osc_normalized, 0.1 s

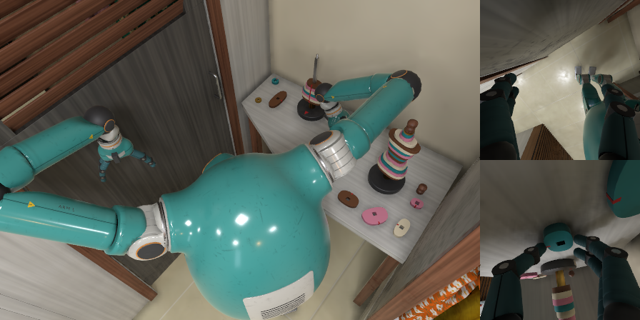R 241 -493 22, -54 -27 -80, 27 -95 14, 42, tips 0 -30 146, 12 29 147, -12 29 147. L 278 282 285, 7 7 -100, -8 -99 -8, 126, tips 0 75 145, 12 -74 147, -12 -74 147. Base. Camera -387 74 1113, 55 -11 -82, -34 -93 -10

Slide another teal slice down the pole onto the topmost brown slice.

[0.000, 0.001, -0.008, 0.000, 0.000, 0.000, 0.43, 0.000, 0.018, -0.012, 0.000, -0.010, -0.009, 0.000, -0.010, -0.006, 0.000, 0.000, 0.000, 0.000, 0.000, 0.000, -1.00, 0.000, 0.000, 0.000, 0.000, 0.000, 0.000, 0.000, 0.000, 0.000, 0.000, 0.000, 0.000]
